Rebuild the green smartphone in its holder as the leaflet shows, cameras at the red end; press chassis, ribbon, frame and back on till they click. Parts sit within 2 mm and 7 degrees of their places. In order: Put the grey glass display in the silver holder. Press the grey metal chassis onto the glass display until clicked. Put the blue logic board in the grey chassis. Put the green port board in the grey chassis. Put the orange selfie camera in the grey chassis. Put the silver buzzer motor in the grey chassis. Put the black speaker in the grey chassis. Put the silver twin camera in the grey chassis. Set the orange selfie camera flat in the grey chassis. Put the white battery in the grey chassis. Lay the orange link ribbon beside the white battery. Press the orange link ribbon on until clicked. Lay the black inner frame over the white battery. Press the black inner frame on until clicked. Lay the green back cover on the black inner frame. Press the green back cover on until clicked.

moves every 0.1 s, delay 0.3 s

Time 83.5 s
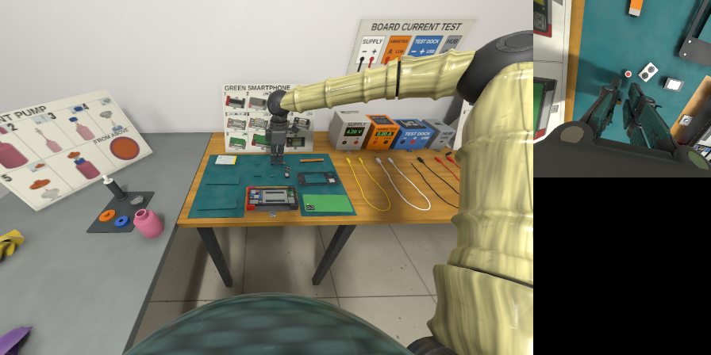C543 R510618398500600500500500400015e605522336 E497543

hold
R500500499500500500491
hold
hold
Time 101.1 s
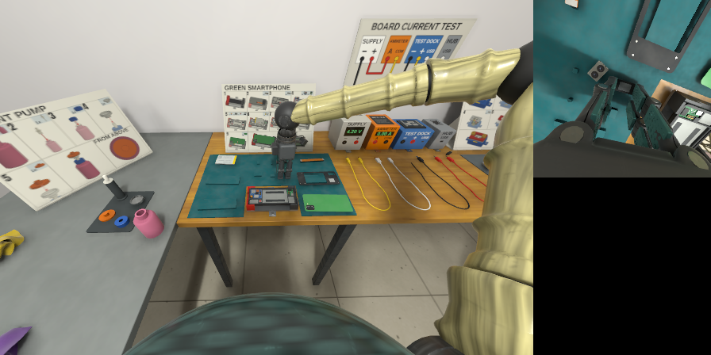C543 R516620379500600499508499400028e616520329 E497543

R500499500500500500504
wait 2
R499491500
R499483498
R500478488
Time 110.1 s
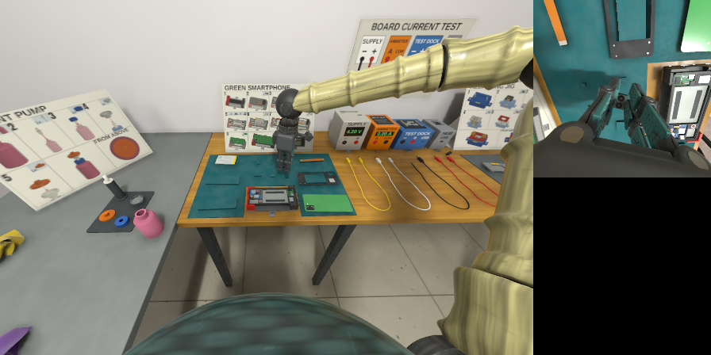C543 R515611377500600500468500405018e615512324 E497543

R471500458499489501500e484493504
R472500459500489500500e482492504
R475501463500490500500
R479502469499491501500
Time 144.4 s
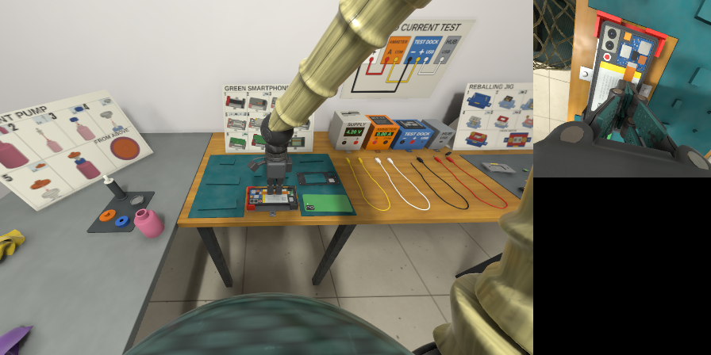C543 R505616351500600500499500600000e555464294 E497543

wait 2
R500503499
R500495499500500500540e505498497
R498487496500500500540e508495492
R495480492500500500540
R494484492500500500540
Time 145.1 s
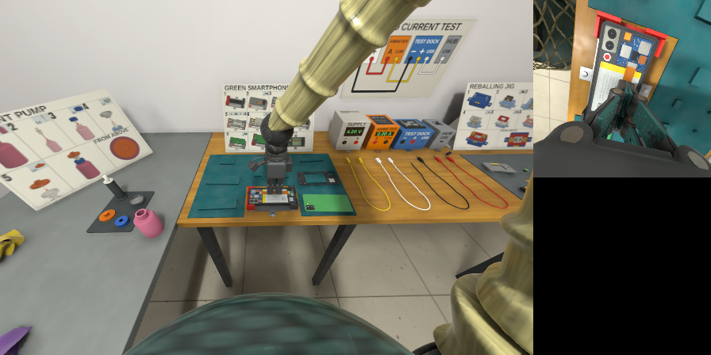C543 R506615350500600500499500600000e555464293 E497543

R495491494500500500540
R497495497499500500540
R498497498499500500522
R499499499500500500500
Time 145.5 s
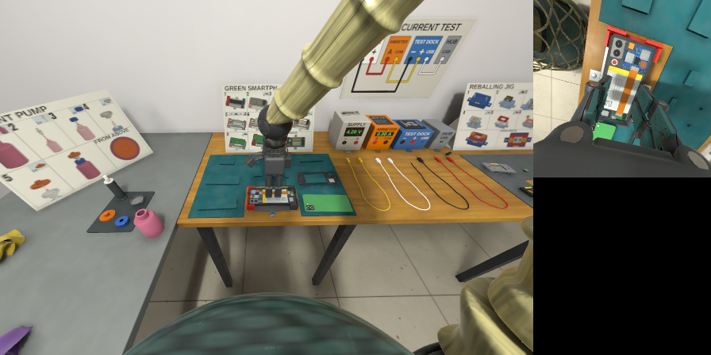C543 R504609348500600500499500600054e557462289 E497543

hold
hold
hold
hold
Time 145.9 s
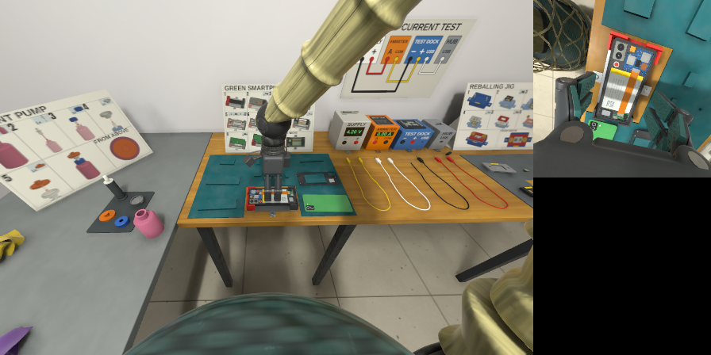C543 R503608347500600500499500600088e557461287 E497543

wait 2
R507501505
R516502510
R527503515e520505507
R534504519500499500500e526507509
R539504523e527508509
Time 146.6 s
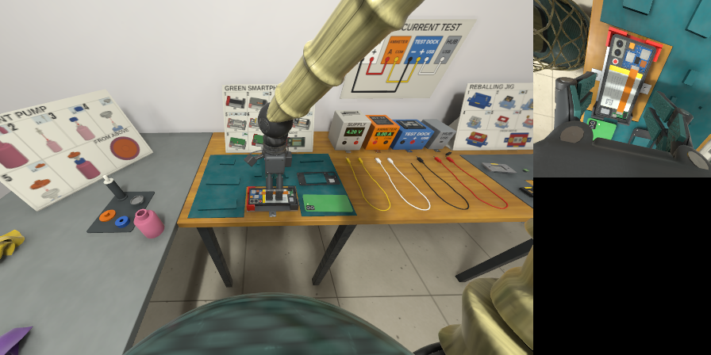C543 R505608348500600500499500600088e558461287 E497543

R540505524e526508509
R541505524e526509509
R542505524e526510508
R541504525501499499500e526510507
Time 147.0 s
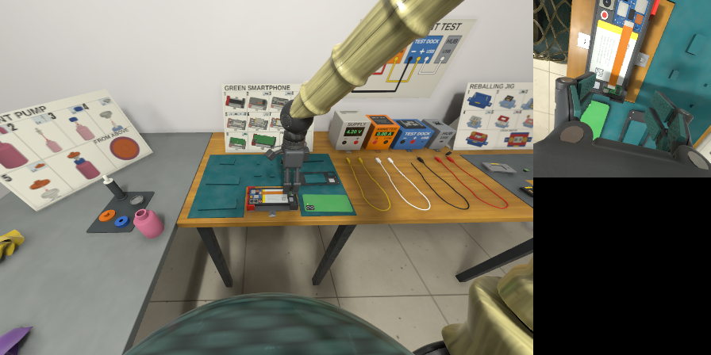C543 R520610357500600500498500600088e568464291 E497543

R540504524
R535505521
R529505517
R519505512
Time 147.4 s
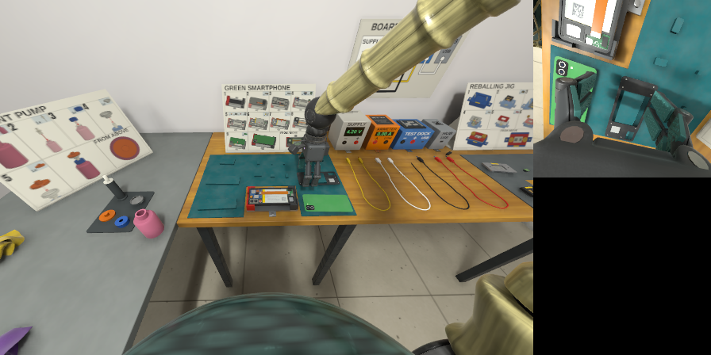C543 R538612367500600500498500600088e581469295 E497543

R511506506
R504505503e504504504
R500503501e503503503
R499501500500500500500e500501501
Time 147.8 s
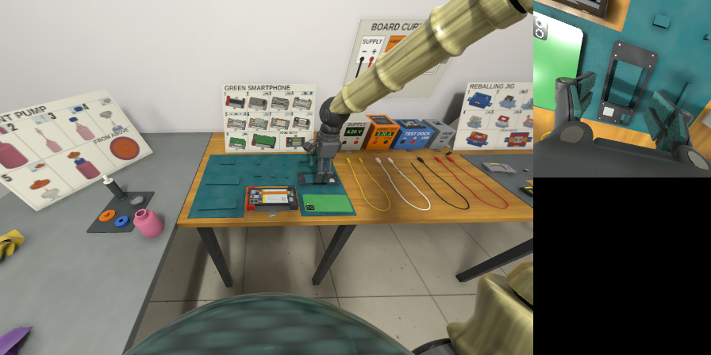C543 R550615374500600500498500600088e588472297 E497543

Re498500500
hold
hold
R500500500
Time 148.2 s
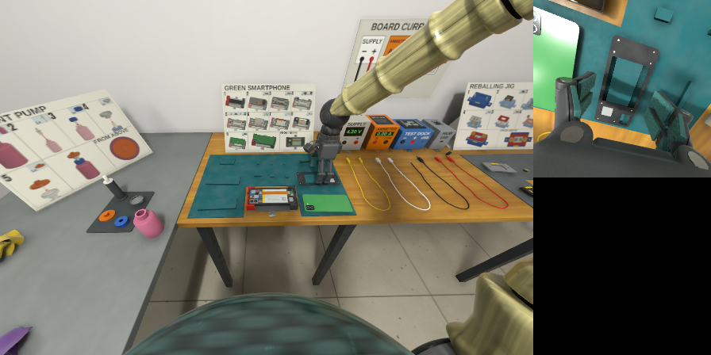C543 R550616374500600500497500600088e589473298 E497543

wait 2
R500506500
R500512500
R499513500
R499510500
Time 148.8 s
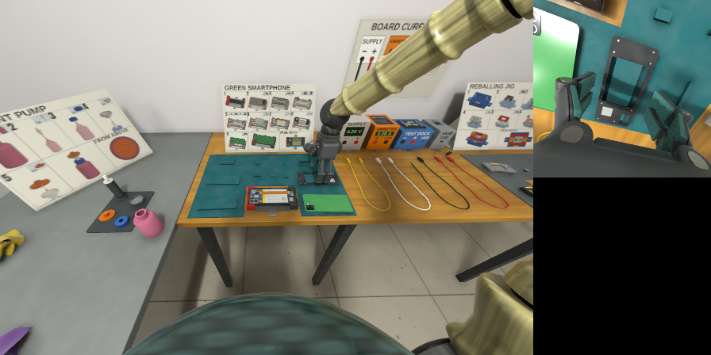C543 R550616374500600500498500600088e589473298 E497543

R500507500
R500504500
hold
hold
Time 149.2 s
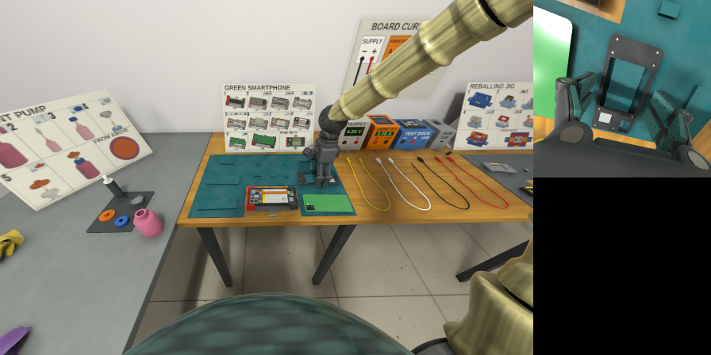C543 R550621374500600500497500600088e587475302 E497543

R500500499500500500483
hold
R500500500
R500499500500500500494
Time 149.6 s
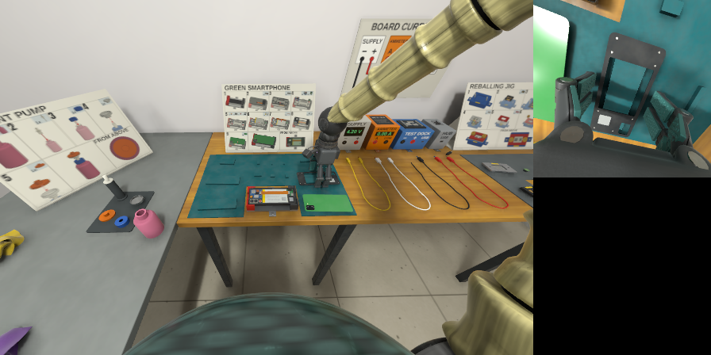C543 R550622374500600500497500600088e587475302 E497543

hold
hold
hold
R499490500
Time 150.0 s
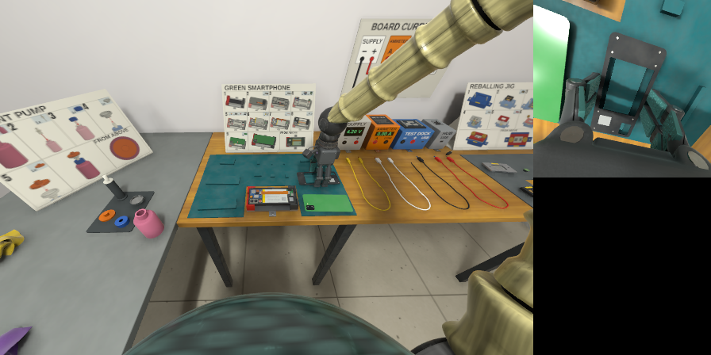C543 R550622374500600500497500600074e587475302 E497543

R499480500500499500500e507494488
R496474497500493500500e512494485
R492475495500484500500e515496485
R485482492500472500500e519501491
R479491488499462500500e522508500
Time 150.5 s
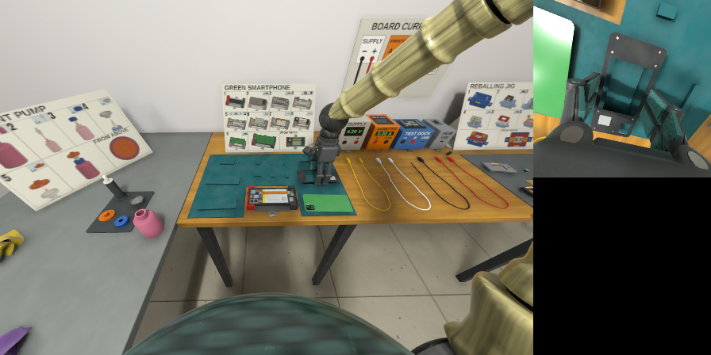C543 R550618374500600500497500600074e588474299 E497543

R477498486499457500500e522512505
R477500486500456500500e522515507
R477500487500456500500e521516509
R477500487499457500500e518516511
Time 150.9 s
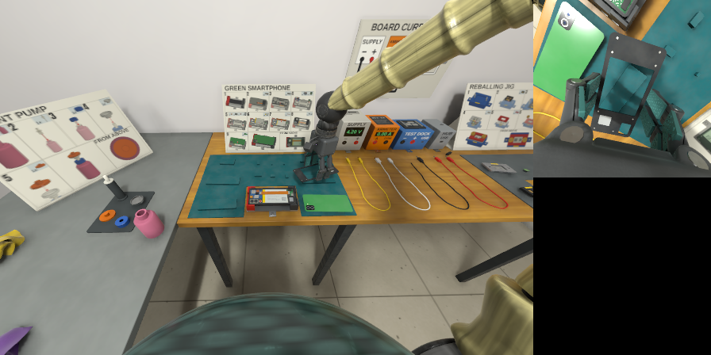C543 R544610371500600500459500591074e596474296 E497543

R477501487499457501500e516516512
R477500487500456501500e515516512
R477500486500456500500e512517513
R477500486500457500500e509517514
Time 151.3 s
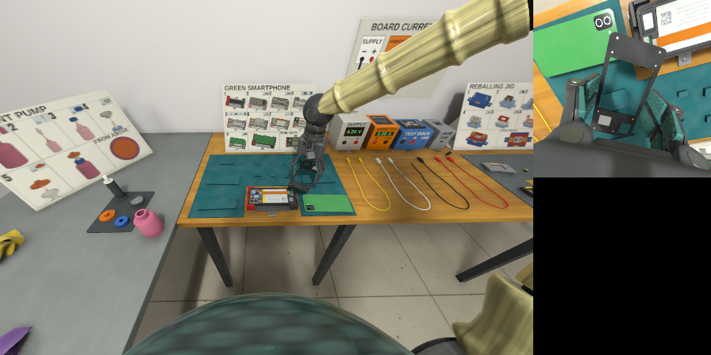C543 R534610365501600500411501546074e604480299 E497543

R477500486499457500500e507516514
R477500486499456501500e506516515
R477500487500456501500e504516515
R477500487500457501500e501516516
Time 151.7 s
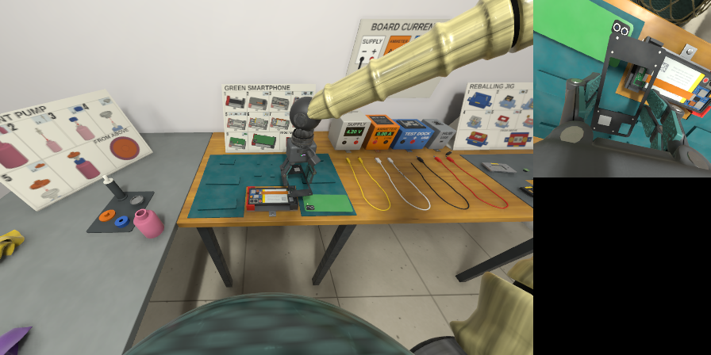C543 R524610359501600500402501481074e609487305 E497543

R476500486499457500500e499516517
R477501487500457500500e497515517
R479503488500460501500e496514516
R482504489500466501500e496513515
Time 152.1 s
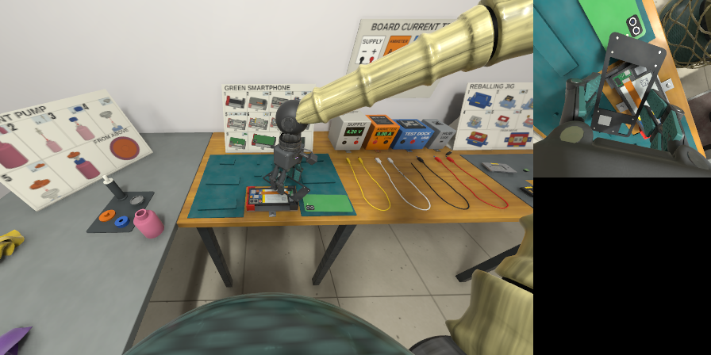C543 R514610353500600500434500424074e610494311 E497543

R488506492500476500500
R493508496500487500500
R496507498499494501500
R499504499
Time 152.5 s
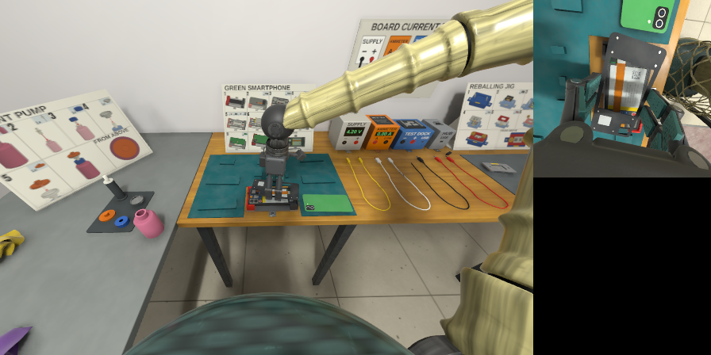C543 R505611348500600500488500401074e608499318 E497543

R501502500500500500500
R500500500
hold
hold
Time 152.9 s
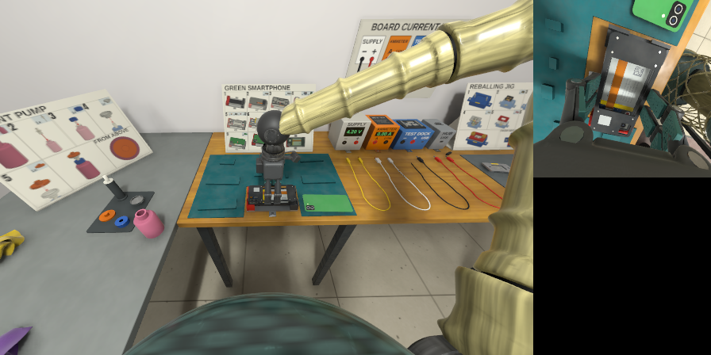C543 R503614347499600499501499400074e607502321 E497543

hold
hold
hold
hold
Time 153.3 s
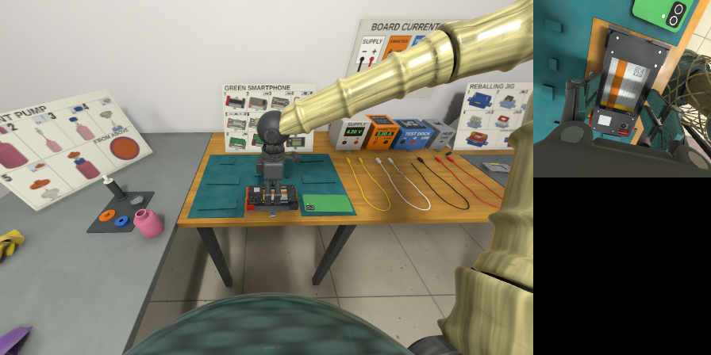C543 R503614347500600500501500400074e607501321 E497543

hold
R500504500
R500507500499500500500
R500507500
R500505500
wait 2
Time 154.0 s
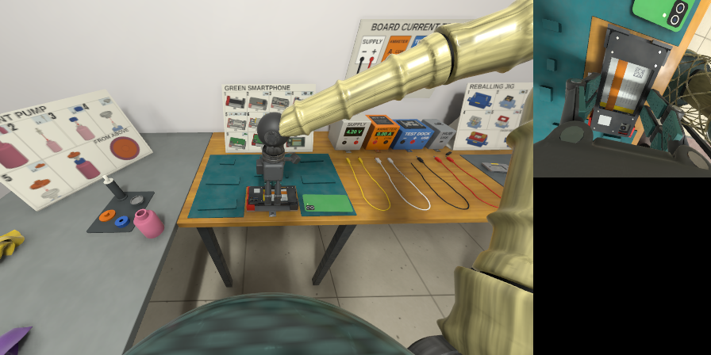C543 R503615347500600499501499400074e607502322 E497543

hold
R499500500500500500512
hold
hold
hold
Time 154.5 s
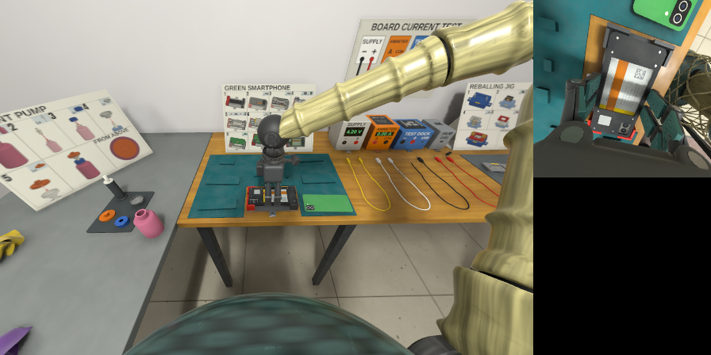C543 R503617347500600499501499400074e606502322 E497543

hold
hold
R500496500
R500492500501500500500
R500492500
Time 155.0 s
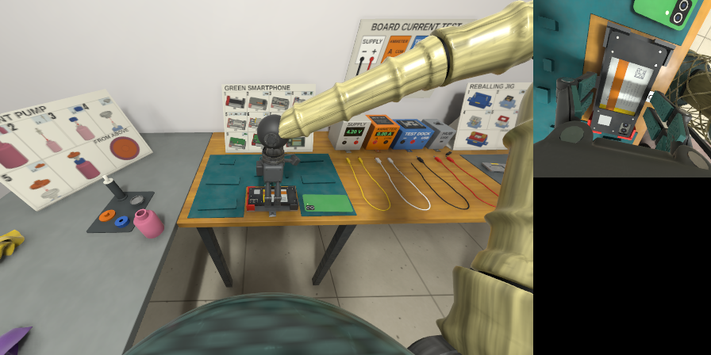C543 R503617347500600499501499400087e606502322 E497543

R500495499e503500499
R500498500e502502500
Re500501500
R499500500500500500472
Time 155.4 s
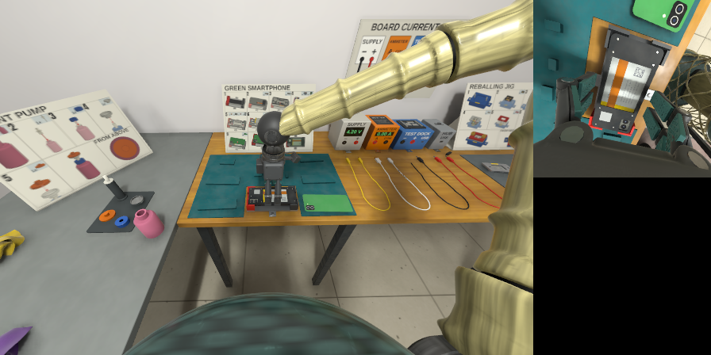C543 R503614347500600500501500400087e607501321 E497543

R499499500
hold
hold
hold
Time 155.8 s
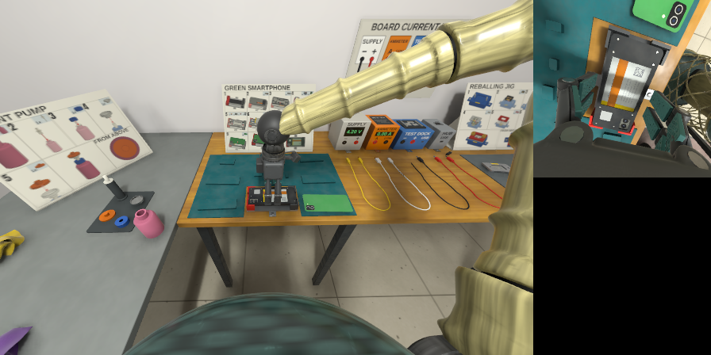C543 R503614347500600500501500400079e607502321 E497543

R500503500
R500505500
R500506500
R500506499
R500508499
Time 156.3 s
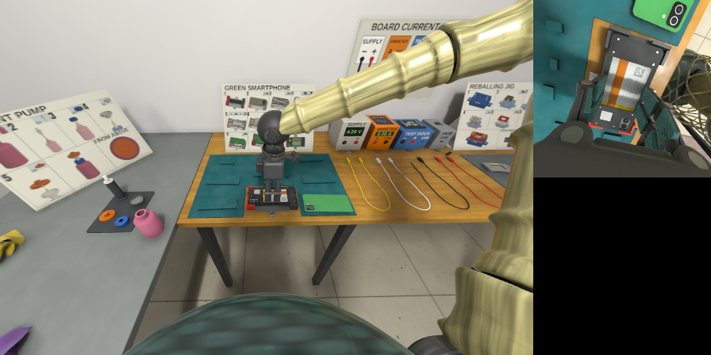C543 R503614347500600500501500400059e607502321 E497543

R500510500
R500511500
R500511500
R500511500
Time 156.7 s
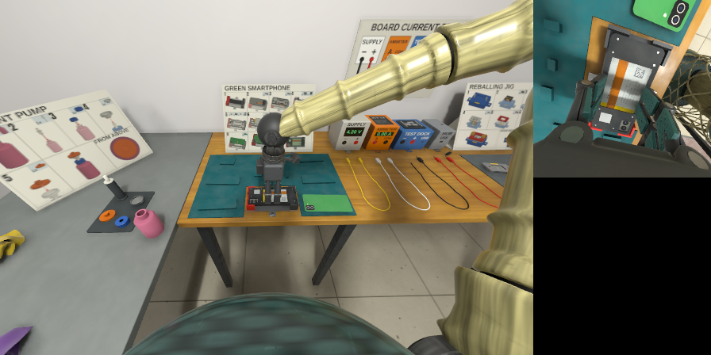C543 R503615348500600500501500400059e606502322 E497543

hold
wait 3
R500502500
R500493500500500500519e504500498
R500487500
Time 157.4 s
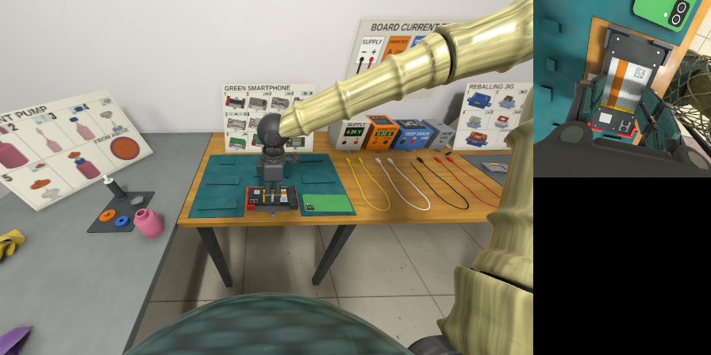C543 R503615348500600500501500400060e606502322 E497543

R500485499500500500529
R499489499
R499494500
hold
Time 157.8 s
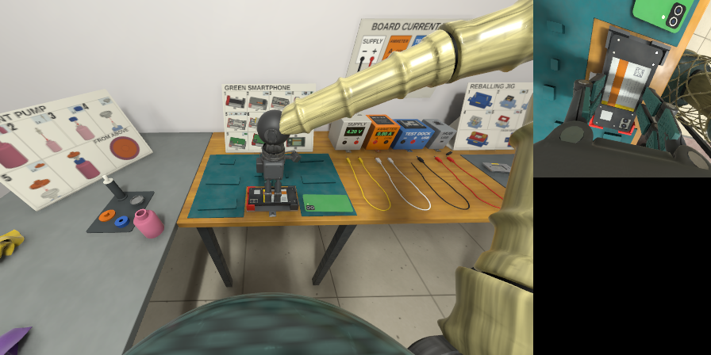C543 R503613347500600500501500400072e607501320 E497543

hold
hold
hold
hold
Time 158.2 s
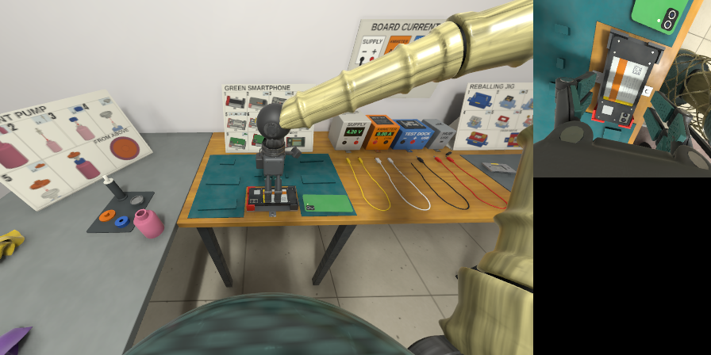C543 R503609347500600500501500400088e608500319 E497543

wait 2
R509501499
R520502499500501500500
R534503498e533509485
R543503497e543514479
R548504495500501500500e547515474
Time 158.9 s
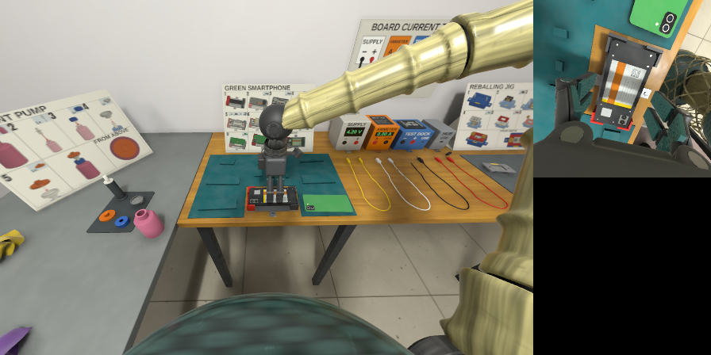C543 R506610347500600500501500400088e609500318 E497543

R550504495e547516471
R551504496e546518469
R550504496500501499500e544520468
R546504496e539521469
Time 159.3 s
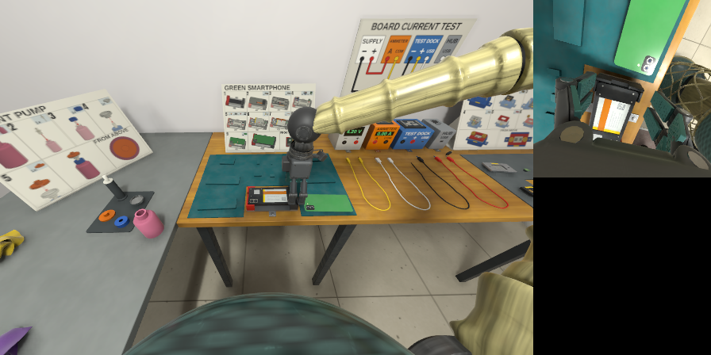C543 R525611345499600500499500400088e626505310 E497543

R539505496e532520473
R526506497
R515506499
R506505500
